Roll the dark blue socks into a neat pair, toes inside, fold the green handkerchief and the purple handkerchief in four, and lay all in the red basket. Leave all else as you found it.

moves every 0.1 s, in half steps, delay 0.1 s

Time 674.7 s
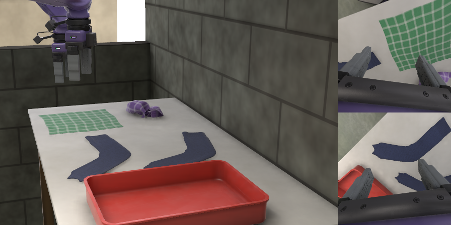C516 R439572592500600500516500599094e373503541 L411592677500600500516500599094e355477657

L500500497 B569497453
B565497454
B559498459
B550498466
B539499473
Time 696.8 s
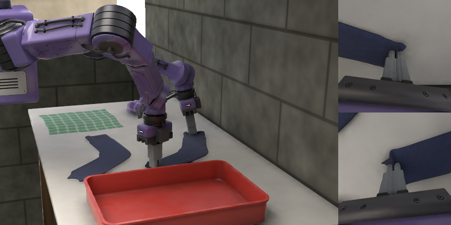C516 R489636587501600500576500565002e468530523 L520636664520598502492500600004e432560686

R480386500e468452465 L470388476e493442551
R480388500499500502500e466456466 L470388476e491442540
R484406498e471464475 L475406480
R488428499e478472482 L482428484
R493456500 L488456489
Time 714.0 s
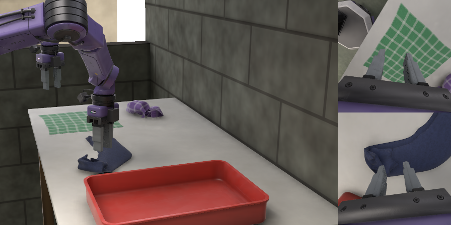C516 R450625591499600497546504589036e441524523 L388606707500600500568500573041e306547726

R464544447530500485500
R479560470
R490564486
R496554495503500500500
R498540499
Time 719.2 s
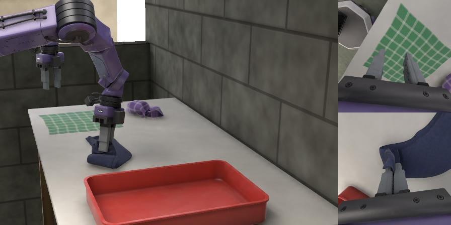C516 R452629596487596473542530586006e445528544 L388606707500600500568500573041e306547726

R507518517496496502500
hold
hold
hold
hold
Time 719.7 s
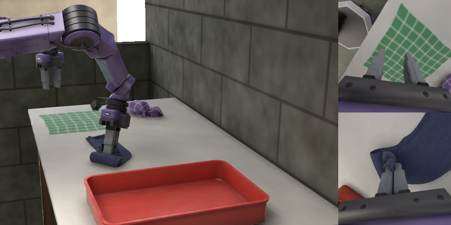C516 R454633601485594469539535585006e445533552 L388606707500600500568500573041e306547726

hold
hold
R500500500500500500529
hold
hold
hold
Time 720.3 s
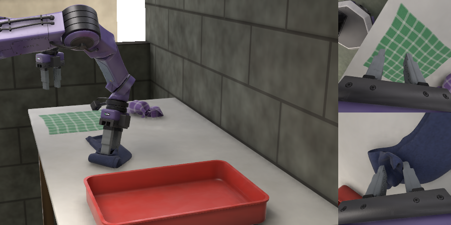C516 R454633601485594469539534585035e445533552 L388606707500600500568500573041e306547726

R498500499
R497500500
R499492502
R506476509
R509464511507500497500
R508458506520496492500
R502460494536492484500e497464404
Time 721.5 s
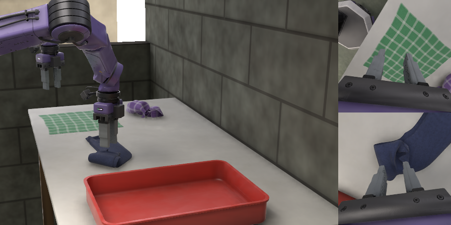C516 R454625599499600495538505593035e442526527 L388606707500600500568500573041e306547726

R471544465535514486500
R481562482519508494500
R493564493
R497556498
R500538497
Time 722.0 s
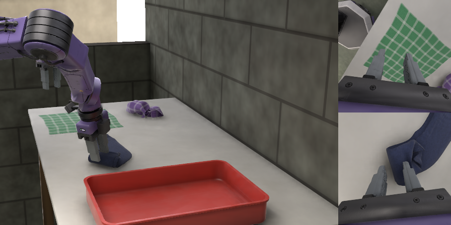C516 R449632590512597523544474586035e437532508 L388606707500600500568500573041e306547726

R500522497
hold
R500504500
hold
hold
R500502500500500500493
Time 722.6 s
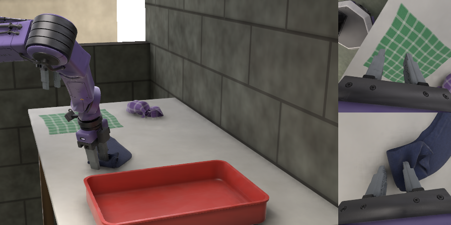C516 R449637590512596524544473586036e438535509 L388606707500600500568500573041e306547726

hold
R500502500500500500493
hold
R501502498500500500493
hold
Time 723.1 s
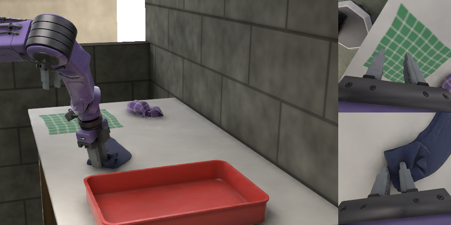C516 R449636590512596524544473585023e438535509 L388606707500600500568500573041e306547726

R500504497499500502493
hold
R500504497497500500496
hold
R500506497497500500497
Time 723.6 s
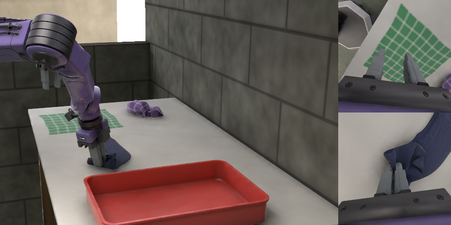C516 R449636590512596524544473585008e437535509 L388606707500600500568500573041e306547726

hold
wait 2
R501506498499500502497
R502494501494500505500
R505474506483500510500
R513452519468496517500
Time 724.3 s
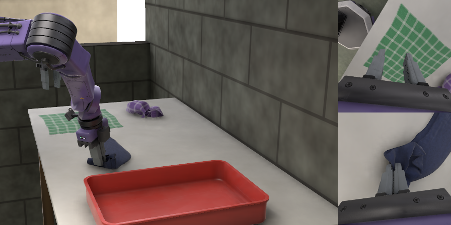C516 R449636590512597523545474586006e438534509 L387606707500600500568500573041e306547726

R524434539455490522500e530440615
R530432561446482523500e534450645
R535442579446470523500e530472667
R530460585452460519500e523498664
R525482579461448514500
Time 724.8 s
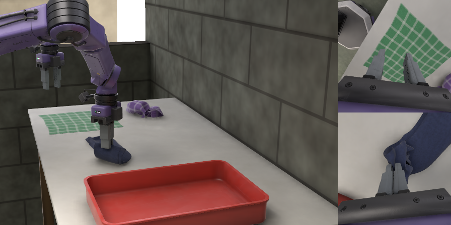C516 R454625599499600493537507593006e443525529 L388606707500600500568500573041e306547726

R515500568470440508500
R510514559475436504500
R505526555479434502500e495538593
R499536553480434500500e492544583
R495540548484438498500
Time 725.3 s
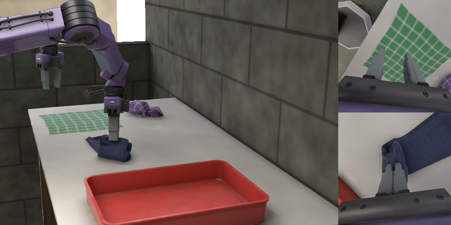C516 R457626612501596472498528596005e444529554 L388606707500600500568500573041e306547726

R491538540487448498500
R493528527491462499500
R494518515
R498508506
hold
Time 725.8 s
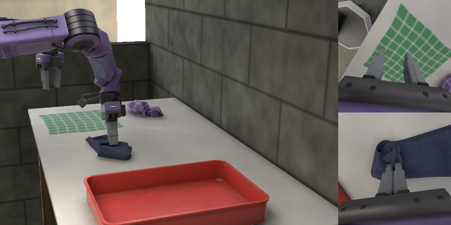C516 R455632618510594467472535589005e442536565 L388606707500600500568500573041e306547726

hold
hold
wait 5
R500500500500500500531
hold
R498500499
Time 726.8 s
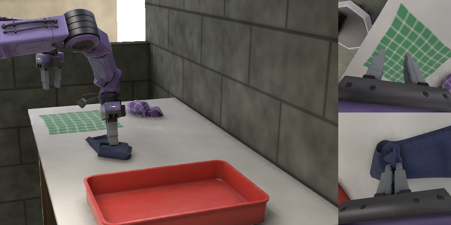C516 R455632618510594467471535589023e442536566 L388606707500600500568500573041e306547726

hold
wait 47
R498500499
R497496500
R493480507
R490464510506498502500
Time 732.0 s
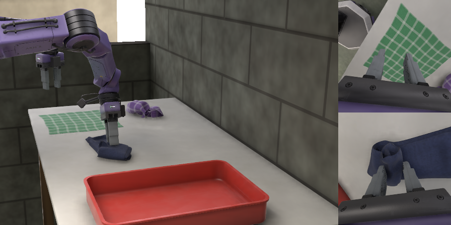C516 R455632618510594467471535589036e442536566 L388606707500600500568500573041e306547726

R494456505521494508500e512478445
R497458493541490515500
R504462478557494516500
R506468465564504517500
R505476459559528510500e503506335
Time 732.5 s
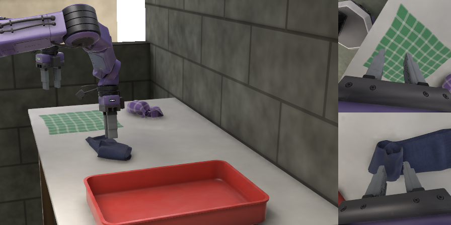C516 R454625619506598482466519592036e444532554 L388606708500600500568500573041e306547726

R502484460549550503500e493508359
R499492460542568500500e485506381
R498498459537576500500e479502396
R498504459534580500500e476504404
R498510459533578502500
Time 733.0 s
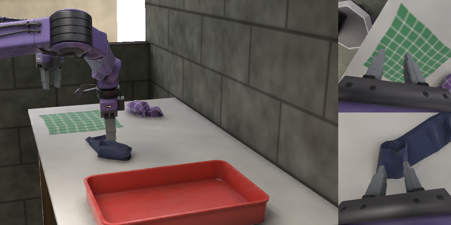C516 R455622611504599515495485599036e444533526 L388606707500600500568500573041e306547726

R497526463528564503500
R498542472522548501500
R498562482512528501500
R500570490
R500564497
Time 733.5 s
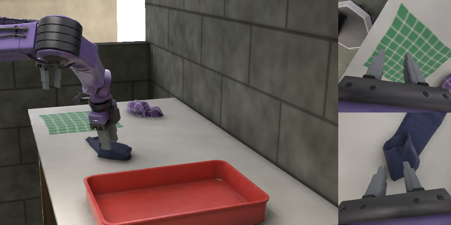C516 R455627604512595530534468588036e440536514 L388606707500600500568500573041e306547726

R501548498
R498528499
hold
hold
R500502500
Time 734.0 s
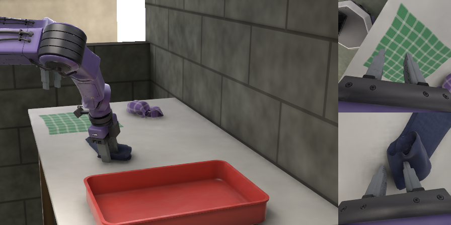C516 R455636604513595530536468587036e441540516 L388606707500600500568500573041e306547726

Re500506497
hold
hold
hold
R500502500500500500493
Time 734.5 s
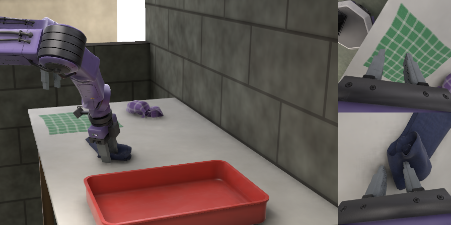C516 R454636604513595530536468588036e441540516 L388606707500600500568500573041e306547726

hold
R500502500500500500493
R500500500500500500493
R500500500500500500493
R500500500500500500493
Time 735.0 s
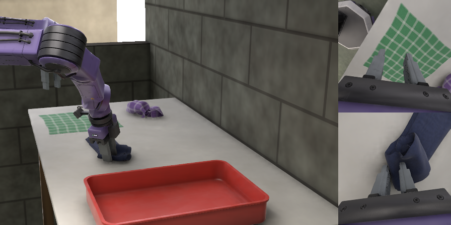C516 R454636604513595530536468587018e441540516 L388606707500600500568500573041e306547726

R500500500500500500493
hold
R501500498500500500496
hold
R501502498500500500497
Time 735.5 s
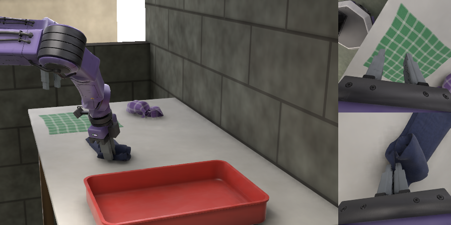C516 R454636604513595530536467587007e441540516 L388606707500600500568500573041e306547726

R500502500
hold
hold
R502488504490494503500
R504472508478486506500
R507454515465476512500
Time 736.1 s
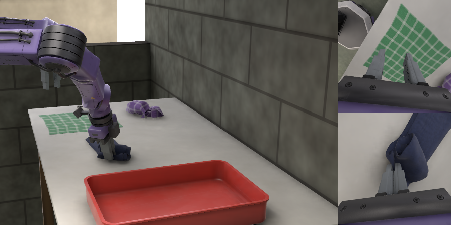C516 R455636604512595529535469588005e441540516 L388606707500600500568500573041e306547726

R504442522456468513500e518450584
R501440530457458511500e516460590
R496446536461450506500e512468593
R495458541468442504500e509478590
R495468545470438501500e506486591
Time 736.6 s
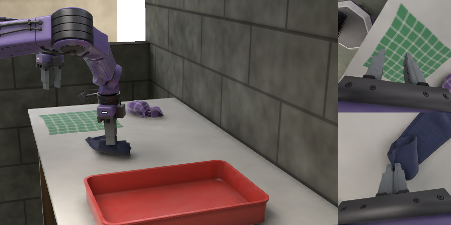C516 R455626609502600505513495599005e444532530 L388606707500600500568500573041e306547726

R495474548473436500500e503494588
R492480553474436499500e500498593
R482490566471438496500e494504609
R472504581467444491500e484512636
R462526591467454488500e472524652
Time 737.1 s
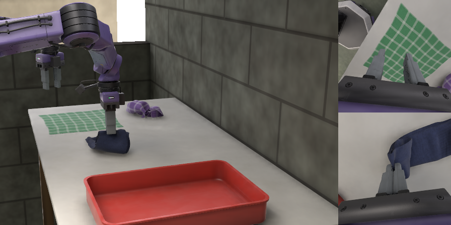C516 R454622619504599487472514595005e445531548 L388606707500600500568500573041e306547726

R457544595469466488500e461538654
R459554581475478490500e457544632
R467550563481488492500e461544600
R480536538
hold
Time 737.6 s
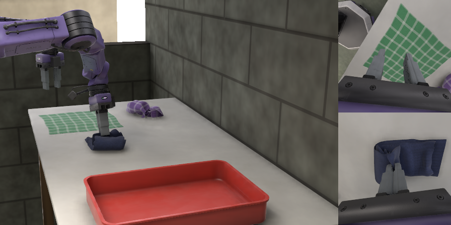C516 R446630634515594470456533584005e438537575 L388606708500600500568500573041e306547726

hold
hold
hold
hold
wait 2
R498500499500500500531
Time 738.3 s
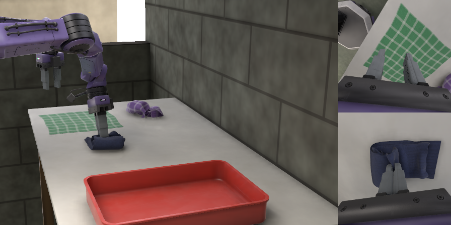C516 R446631636516594470457534583005e436539579 L388606707500600500568500573041e306547726

hold
R498500499
R498500499
R498498499
R494484505
R490468510502500501500
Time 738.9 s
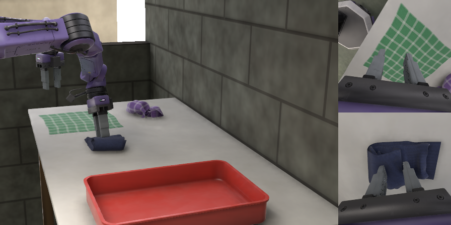C516 R445631636516594470457534583036e436539579 L388606707500600500568500573041e306547726

R490460507514500508500
R494458498531500515500e534476426
R504462484547502524500e551486374
R515464469559504530500e555502338
R526472450567510531500e546516309
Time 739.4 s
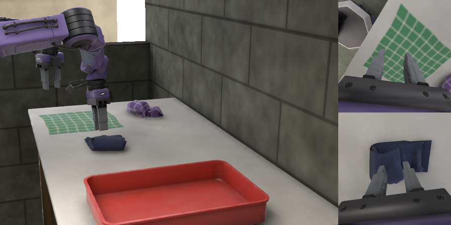C516 R444624636508598484455518587036e440535571 L387606708500600500568500573041e306547726

R535482434568518529500e529532292
R538494426567526526500e507546291
R536506430563528525500e489560310 Le502496501
R530532445546522518500e483560370
R521554461e484554422
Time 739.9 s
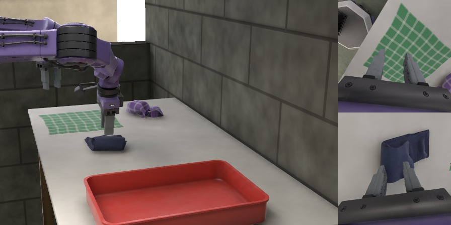C516 R450622624491596528467471590036e446541533 L388606707500600500568500573041e306547726

R512570479
R506572492
R501560498
R498544499
R501526498500500500500
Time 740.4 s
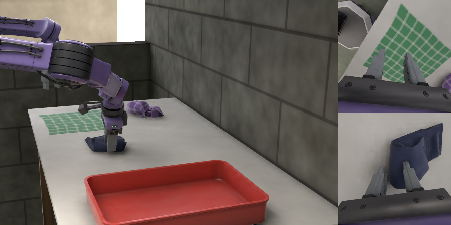C516 R453634621489593535472463588036e444549525 L388606707500600500568500573041e306546726

hold
R500506500
hold
hold
R500502500500500500493
hold
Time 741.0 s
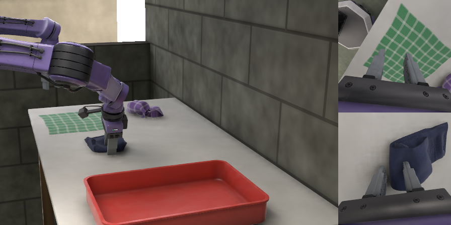C516 R453636620489593536472463588036e444551525 L388606707500600500568500573041e306546726

hold
R498504499500500500493
hold
R500504497497500500493
hold
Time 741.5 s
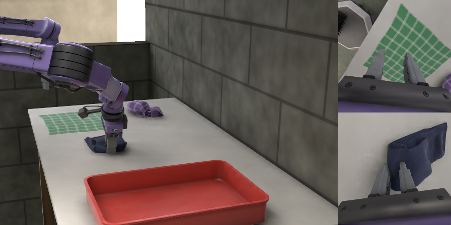C516 R452636620489592536472462588023e444551525 L388606707500600500568500573041e306546726

R501502498497500500493
hold
R500504500500500500496
hold
R499502502500500500497
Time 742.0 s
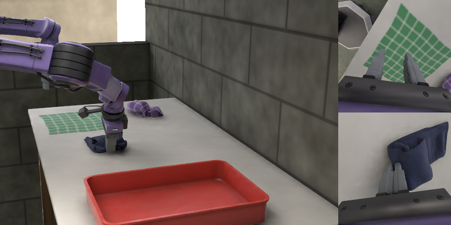C516 R453636620489593536472463588004e444551525 L388606707500600500568500573041e306546726

hold
hold
hold
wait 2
R498490503491494496500
R495476507479488492500
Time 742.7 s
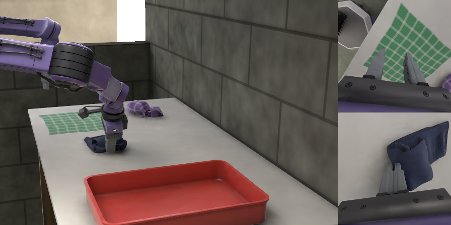C516 R453636620489593536472462588003e444551525 L388606707500600500568500573041e306546726

R492458511466480486500e515454565
R490444517454476482500e515440589 Le502502501
R482436532451476479500
R475434549449480478500
R464440570450486477500
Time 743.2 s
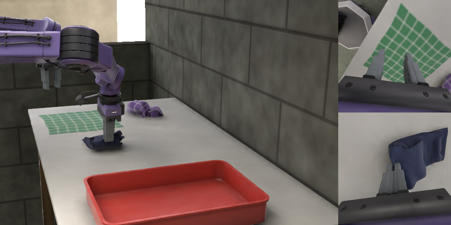C516 R451628623495599512458487590003e446543537 L388606707500600500568500573041e306546726

R454450588452494478500e468448679
R447472602455498477500e449474688
R445498608461500479500e433504686
R444528605467498481500e421532675
R447550598472498485500e412552654
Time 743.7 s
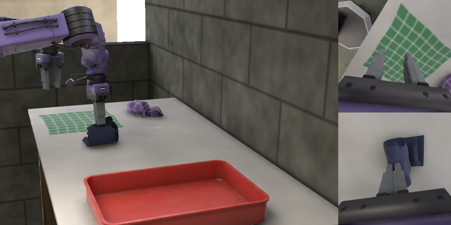C516 R442621641509598481455521587003e440534570 L388606707500600500568500573041e306546726

R456556579479498488500e419562624
R467552560486500492500e433558590
R480536538492500494500e453542552
hold
hold
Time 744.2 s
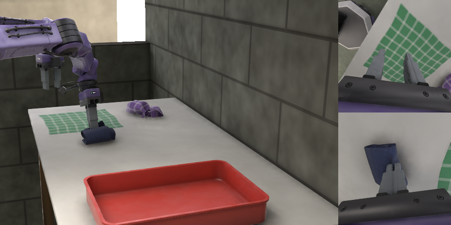C516 R435630654515594469457535583003e425544593 L388606708500600500569500573041e306547726

R500504500
hold
hold
hold
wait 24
R498500499500500500540
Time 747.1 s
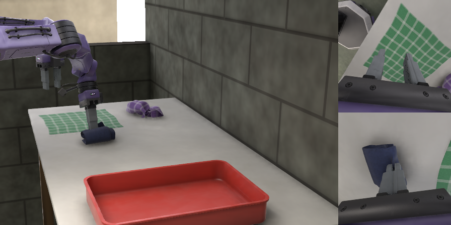C516 R435631654516594469457535583003e424545594 L388606707500600500568500573041e306547726

R498500499500500500540e505510493
R497500498500500500540e507510490
R497496498500500500540e507512493
R492484504500500500540e501498498
R489468509503500502518e504484498
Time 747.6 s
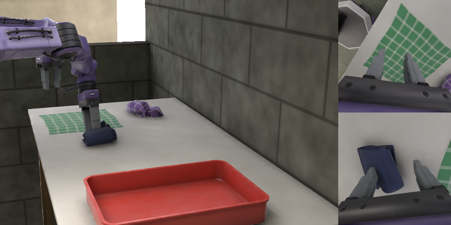C516 R434631654516594469457535583085e425546594 L388606707500600500568500573041e306546726

R490460507517500507500e529474469
R494458498533500516500e558462429
R507460480547500524500e584458383
R518462464555500527500
R530478445544500521500
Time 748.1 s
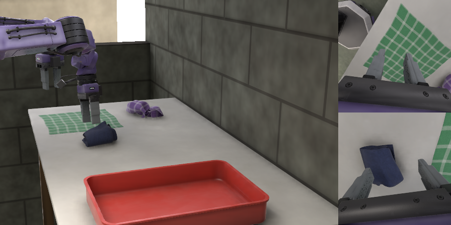C516 R433624654508598484455518587094e432542586 L387606708500600500568500573041e306547726

R534500436527500514500
R527534445
R517562466e514538466
R508580486
R502580494
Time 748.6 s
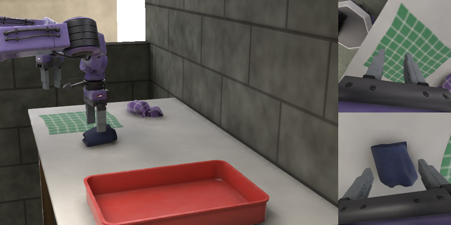C516 R438627644500600500454500589094e442540567 L388606707500600500568500573041e306546726

R501564498
R498546499
R500526500
hold
hold
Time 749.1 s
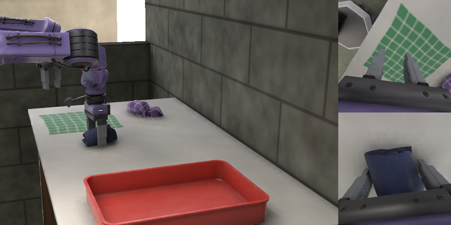C516 R438638644500600500454500589094e441547568 L388606707500600500568500573041e306547726

hold
hold
R500500500500500500493
hold
R500500500500500500493
hold
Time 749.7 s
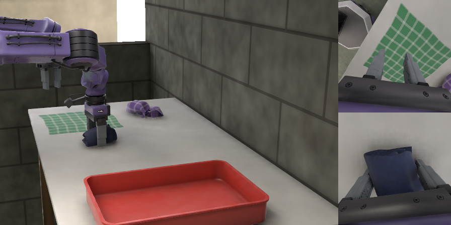C516 R438638644500600500454500589081e441548568 L388606707500600500568500573041e306547726

R501500498500500500493
hold
R501500498500500500493
hold
R500500500500500500493
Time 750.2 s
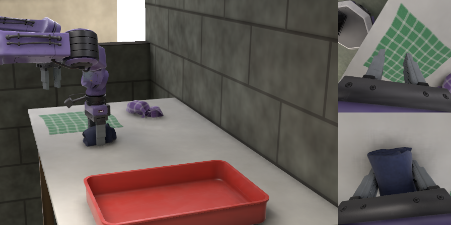C516 R439638644500600500454500589067e441548568 L388606707500600500568500573041e306547726

hold
R500500500500500500493
hold
R498500499500500500493
hold
